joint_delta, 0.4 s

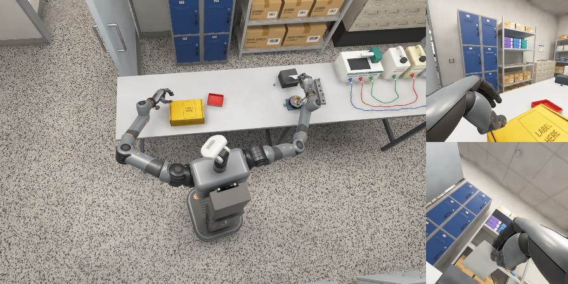R joints -4 66 8 55 5 35 63, 549 -743 1089, 85 -8 -52, 51 -5 86, 0, tips 17 39 122, 24 52 124, 6 51 124, -14 43 57. L joints 76 73 -97 91 15 23 112, 656 127 1064, -2 -69 -72, -88 35 -32, 26, tips 17 -25 124, 25 -68 124, 6 -68 124, -13 -40 67. Torso joints 688. Base. Camera -316 195 2639, 35 -14 -93, -30 -95 3

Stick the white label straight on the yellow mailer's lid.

R478491521537496479497500t503513495i499491496m500494497r500499500 L500500500500500500500499t500500500i500500500m500500500r500500500 B500500500
